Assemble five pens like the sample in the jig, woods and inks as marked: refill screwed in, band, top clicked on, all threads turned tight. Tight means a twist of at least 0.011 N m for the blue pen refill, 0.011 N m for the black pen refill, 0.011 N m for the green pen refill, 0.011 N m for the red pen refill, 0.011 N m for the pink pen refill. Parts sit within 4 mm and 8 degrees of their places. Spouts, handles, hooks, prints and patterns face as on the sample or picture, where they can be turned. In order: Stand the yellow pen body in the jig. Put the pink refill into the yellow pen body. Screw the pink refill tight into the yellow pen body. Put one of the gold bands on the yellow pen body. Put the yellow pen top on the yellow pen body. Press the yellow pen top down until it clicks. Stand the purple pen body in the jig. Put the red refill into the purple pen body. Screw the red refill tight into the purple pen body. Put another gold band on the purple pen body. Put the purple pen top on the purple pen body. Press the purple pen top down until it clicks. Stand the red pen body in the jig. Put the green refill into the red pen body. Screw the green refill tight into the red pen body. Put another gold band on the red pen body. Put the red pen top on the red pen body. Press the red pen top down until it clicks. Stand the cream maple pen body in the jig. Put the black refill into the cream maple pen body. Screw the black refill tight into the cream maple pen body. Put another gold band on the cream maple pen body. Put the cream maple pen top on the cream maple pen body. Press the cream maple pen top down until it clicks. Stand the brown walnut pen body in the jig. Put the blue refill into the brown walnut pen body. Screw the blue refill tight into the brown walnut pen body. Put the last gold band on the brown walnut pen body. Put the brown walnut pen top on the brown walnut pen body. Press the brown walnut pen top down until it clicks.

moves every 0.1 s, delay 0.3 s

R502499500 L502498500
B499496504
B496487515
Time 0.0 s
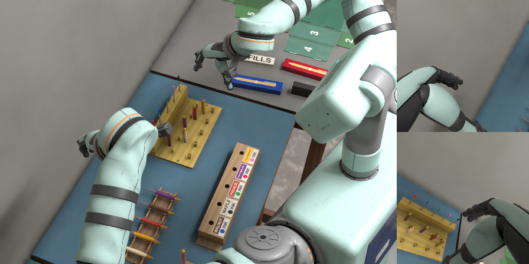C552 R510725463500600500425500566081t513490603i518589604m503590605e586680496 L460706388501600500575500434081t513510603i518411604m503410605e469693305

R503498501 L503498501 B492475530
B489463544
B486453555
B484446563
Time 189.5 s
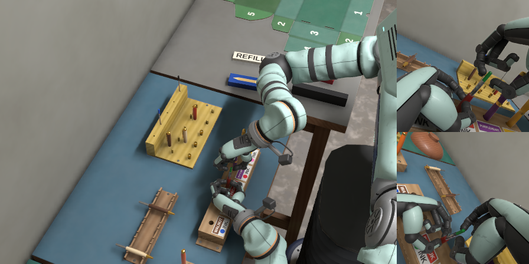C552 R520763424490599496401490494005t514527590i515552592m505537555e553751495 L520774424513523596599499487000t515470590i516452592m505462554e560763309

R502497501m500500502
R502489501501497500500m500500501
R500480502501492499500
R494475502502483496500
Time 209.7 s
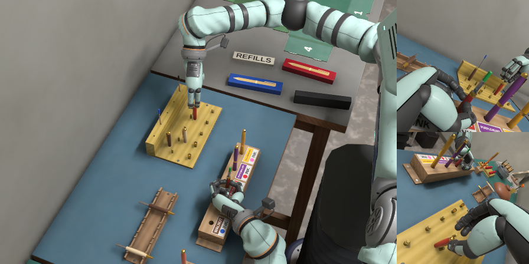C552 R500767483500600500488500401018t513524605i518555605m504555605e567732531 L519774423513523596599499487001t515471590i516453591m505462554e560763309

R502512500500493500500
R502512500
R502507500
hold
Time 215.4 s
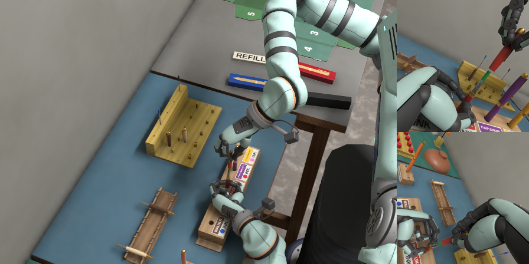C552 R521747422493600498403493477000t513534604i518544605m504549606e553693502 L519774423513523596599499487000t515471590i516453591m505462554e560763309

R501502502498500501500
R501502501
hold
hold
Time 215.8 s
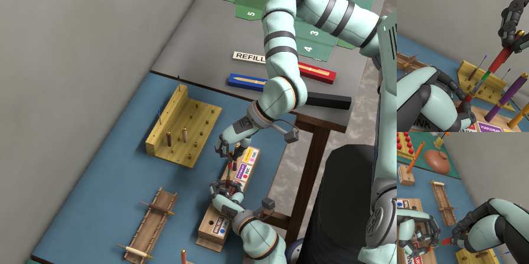C552 R521748422494600496403493478000t513534604i518544605m504549606e553694504 L519774423513523596599499487000t515471590i516453591m505462554e560763309

hold
R501501500500506500500
R501504500500512500500
R500506499501511500500
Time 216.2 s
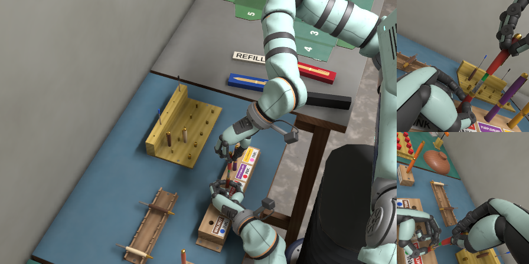C552 R521749422493600495403492478000t513534604i518544605m504549606e553695504 L519774423513523596599499487000t515471590i516453591m505462554e560763309

R500507498501507499500
R499506498502503498500 L500498500
R499506499502500498500
R500506500
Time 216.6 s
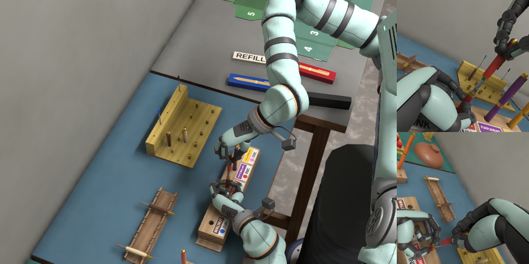C552 R520751422493600497401492490000t513534604i518544605m504549606e552693499 L519774423513523596599499487000t515471590i516453591m505462554e560763309

R501505500
hold
hold
Lt501496498i501503499
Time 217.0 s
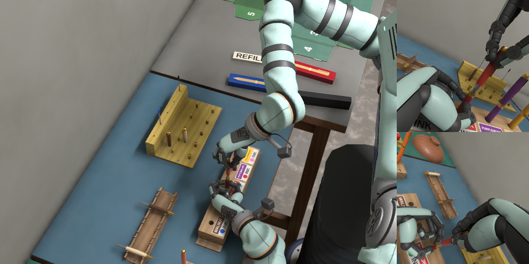C552 R520754421495600499400495492000t513534604i518544605m504549605e551694497 L519774423513523596599499487000t515471591i516453591m505462554e560763309

hold
Rt499504499m500497499
Rt500501500m500499500
Rt500499500i500501500m500501500
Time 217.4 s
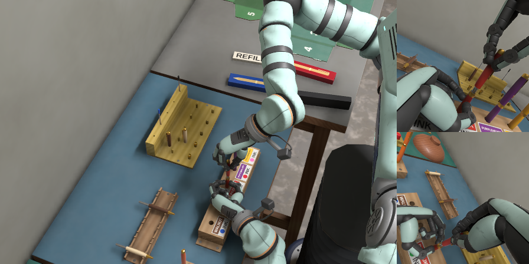C552 R520755421495600499400495492000t513534604i518544605m504549605e551695496 L519774423513523596599499487000t515471590i516453591m505462554e560763309

Rt500499500i500502500m500501500
Rt500498500i500503500m500502500
Rt500497500i500503500m500503500
Rt500493500i500507501m500506500
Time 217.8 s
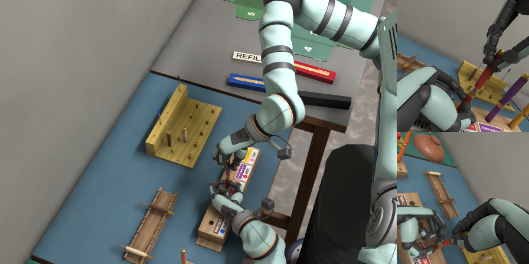C552 R520755421495600499400495492001t514533605i518544605m503549606e551695496 L519774423513523596599499487000t515471590i516453592m505462554e560763309

Ri500507501
Rt499495500m500502500
Rm500499500
R501497501
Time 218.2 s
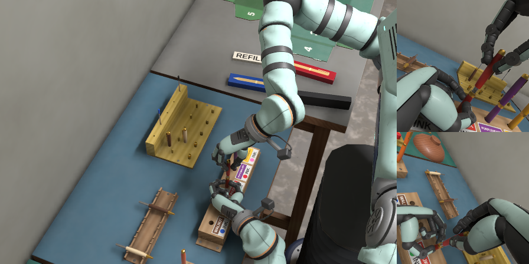C552 R520755421495600499400495492008t513530605i518548605m503553606e551695496 L519774423513523596599499487000t515470590i516453592m505462554e560763309

R501490501
R501482500500500499500
R499479500501496496500
R496482499502491493500
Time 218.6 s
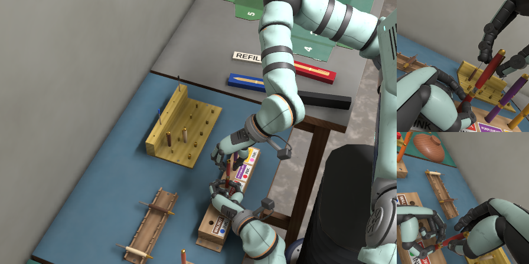C552 R520755421495600499400495492016t513525605i518553606m503554606e551695497 L519774423513523596599499487000t515470590i516453592m505462554e560763309

R491489498503485488500
R488496497503481484500 L501499501
R492499498502486489500
R498499500
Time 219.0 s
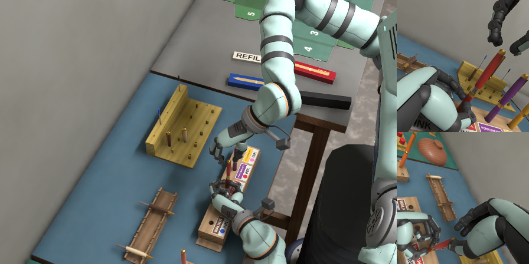C552 R519747421501600501401501485016t513525605i518553606m503554606e552692498 L519774423513523596599499487000t515470590i516453592m505462554e560763309

R502498501500499500500
hold
hold
R500501502 L501499501500496500500
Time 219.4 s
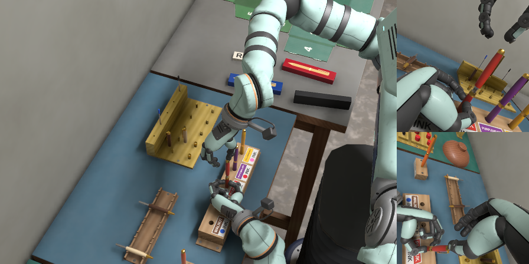C552 R515747420516598506407517467016t513525605i518554606m503554606e551696497 L519774423513523596599499487000t516471590i516453592m505462554e560763309

R500502502 L501499500500492500500
L502498500500491500500
R501499501 L503498501500492501500
R501500501 L502498501500495501500
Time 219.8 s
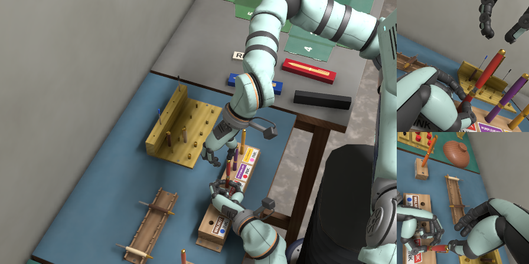C552 R515747420516598506407517467016t513525605i518554606m503554606e551697498 L519774423510523597599499489000t515470590i516453592m505462554e561764309

R501502502
R501504502
R501505501
R502505500
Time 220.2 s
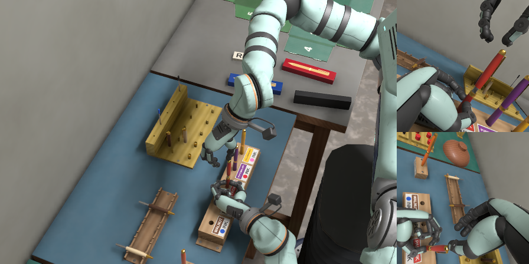C552 R515748420516599506407517467016t513525605i518554606m503554606e551697498 L519774423500523597600500501000t515470590i516453592m505462554e565770311

R502506500
R501507501
R501508501t501501500
R501508501
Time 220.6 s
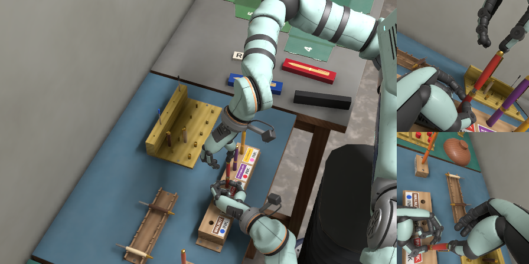C552 R515750421516599506407517467017t512524605i518554606m503554606e550698498 L519774423499523597600500501000t515470590i516453592m505462554e565770311

hold
hold
R501500502t502502500 Lt500497499
R501498502 Lt500499500i500501500
